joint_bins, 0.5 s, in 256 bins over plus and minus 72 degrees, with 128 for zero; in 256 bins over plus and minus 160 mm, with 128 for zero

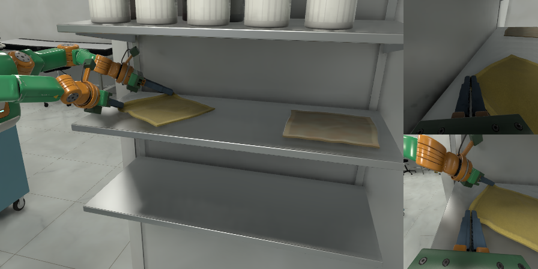R joints 100 0 -105 80 141 -15 139, 363 236 1143, 4 91 -42, 100 -5 -1, 3. L joints 52 92 -54 123 26 -63 -101, 452 417 1144, 79 44 -42, 49 -87 -1, 4. Torso joints 890. Camera 892 -656 1451, -27 89 -37, 96 29 0

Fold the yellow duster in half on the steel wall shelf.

132 138 133 123 129 123 129 5 140 96 135 113 118 111 112 4 128
